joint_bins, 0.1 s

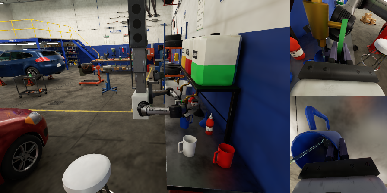R joints 109 38 -113 119 -103 58 62, 506 -110 153, 36 20 -91, 39 -92 -4, 10. L joints 84 42 -87 122 -48 5 -50, 441 -27 276, 10 -99 -4, -99 -9 -5, 12. Torso joints 311. Camera 225 -1542 931, -11 93 -34, 99 11 -4

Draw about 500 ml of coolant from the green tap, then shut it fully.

128 128 128 128 128 128 128 0 110 125 144 127 126 131 122 0 128
